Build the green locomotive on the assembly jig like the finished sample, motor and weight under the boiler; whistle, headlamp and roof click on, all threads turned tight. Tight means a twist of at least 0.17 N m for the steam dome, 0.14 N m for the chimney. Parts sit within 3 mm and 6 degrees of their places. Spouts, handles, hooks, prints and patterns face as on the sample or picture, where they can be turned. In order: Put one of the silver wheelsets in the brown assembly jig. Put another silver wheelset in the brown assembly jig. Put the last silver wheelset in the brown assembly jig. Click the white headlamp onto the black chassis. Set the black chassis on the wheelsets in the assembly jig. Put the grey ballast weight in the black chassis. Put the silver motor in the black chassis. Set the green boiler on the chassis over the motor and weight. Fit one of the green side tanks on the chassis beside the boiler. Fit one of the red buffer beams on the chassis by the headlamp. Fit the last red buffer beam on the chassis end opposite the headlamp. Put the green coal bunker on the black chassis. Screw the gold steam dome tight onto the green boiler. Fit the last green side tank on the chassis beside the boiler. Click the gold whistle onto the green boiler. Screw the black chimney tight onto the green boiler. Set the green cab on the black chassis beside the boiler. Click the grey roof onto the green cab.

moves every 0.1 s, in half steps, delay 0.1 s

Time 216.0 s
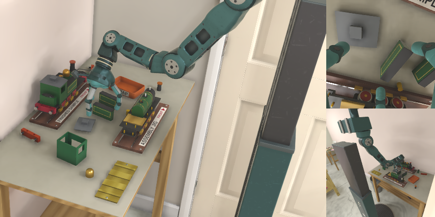C532 R472736627501600500545500589110t500437653i554531652m445532653e537674610

hold
hold
R500514500
R500526500
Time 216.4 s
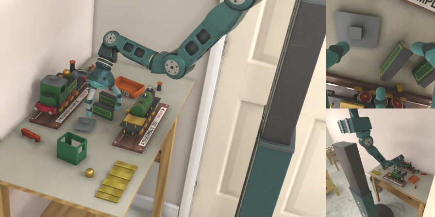C532 R472736627500600500545500589110t500437653i554531652m445532653e537675610

R500526500
R500518500
R500510500
R500506500
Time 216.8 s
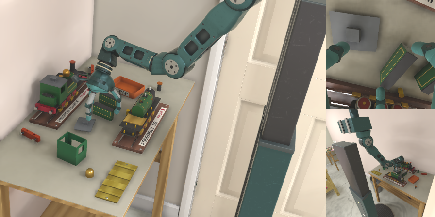C532 R472741627500600500545500589110t500437653i554531652m445532653e537674610

R500504500
hold
hold
hold
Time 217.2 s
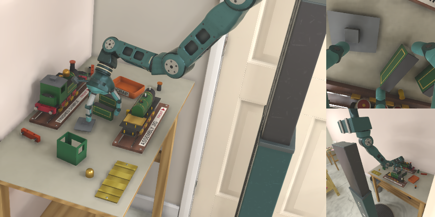C532 R472742627500600500545500589110t500437653i554531652m445532653e537674610

Ri489494500m511493500
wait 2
Ri491495500m508495500
Ri487492499m512493499
Ri482490498m517490498
Ri480488498m519489498
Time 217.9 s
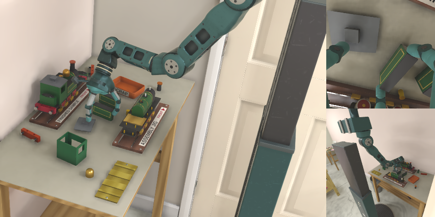C532 R472742627500600500545500589099t500436653i547527653m452528653e537674610

Ri480488497m520488497
hold
hold
R503492500502506499500
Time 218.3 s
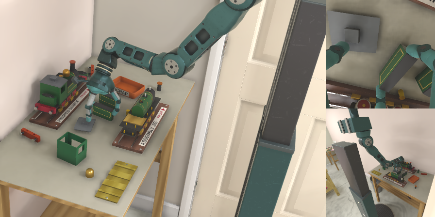C532 R472741627500600500545500589099t500436653i547527653m452528653e537674610

R506482501502514496500
R511474504503526495500
R516468507503538495500
R523462509503552495500
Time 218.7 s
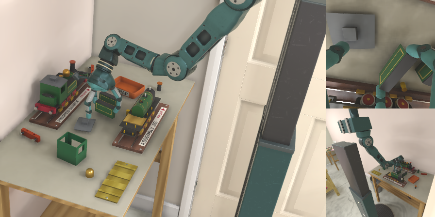C532 R474737628503600502560497580099t500436653i547527653m452528653e540676608

R530456511502562493500
R537454514501570494500
R540452514497576497500
R544454513496578498500
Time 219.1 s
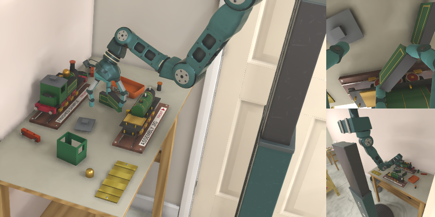C532 R482727631507600499590494543099t500436653i547527653m452528653e548681604

R544456513496576501500
R541460513495570504500
R539464509497564505500
R540472508504556505500
